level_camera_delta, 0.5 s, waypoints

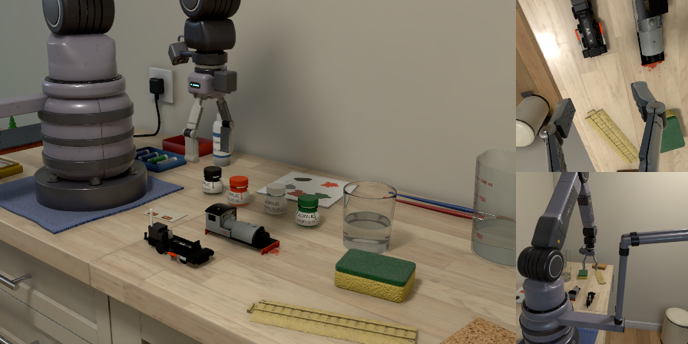R -62 219 771, -1 100 1, 62 0 78, 56. Camera 392, 0 31 95, 100 -1 0

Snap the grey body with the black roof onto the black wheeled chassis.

R532585577501500501500
